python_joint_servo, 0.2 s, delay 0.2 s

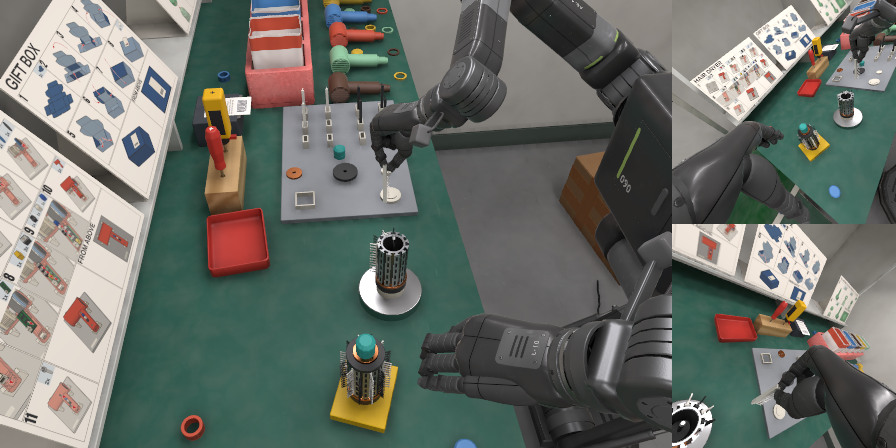R joints 128 18 -110 100 -95 96 -66, 486 -91 236, 7 -6 -100, 76 -64 9, 0, tips 15 40 123, 16 53 125, 6 45 63, -10 43 56, -22 42 51. L joints 94 64 -45 88 101 -100 3, 436 352 333, -9 -15 -98, -86 50 0, 96, tips 15 12 123, 21 -106 124, 4 -106 125, -13 -107 122, -28 -104 102. Torso joints 321. Base. Camera 594 593 840, -1 -67 -74, -100 6 -3
right.servo_j([2.239, 0.312, -1.911, 1.737, -1.655, 1.683, -1.160])
right.gripper.move(0.000)
right.move_thumb(0.015, 0.040, 0.123)
right.move_index(0.016, 0.053, 0.125)
right.move_middle(0.006, 0.045, 0.063)
right.move_ring(-0.010, 0.043, 0.056)
right.move_little(-0.022, 0.042, 0.051)
left.servo_j([1.639, 1.112, -0.790, 1.531, 1.765, -1.753, 0.061])
left.gripper.move(0.096)
left.move_thumb(0.015, 0.012, 0.123)
left.move_index(0.021, -0.106, 0.124)
left.move_middle(0.004, -0.106, 0.125)
left.move_ring(-0.013, -0.107, 0.122)
left.move_little(-0.028, -0.104, 0.102)
torso.move(0.321)
base.move(0.000, 0.000, 0.000)

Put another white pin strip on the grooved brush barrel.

right.servo_j([2.250, 0.065, -1.859, 1.531, -1.526, 1.801, -1.046])
right.move_thumb(0.017, 0.051, 0.119)
right.move_index(0.018, 0.041, 0.120)
right.move_little(-0.021, 0.042, 0.051)
left.servo_j([1.637, 1.112, -0.791, 1.535, 1.765, -1.750, 0.064])
torso.move(0.322)
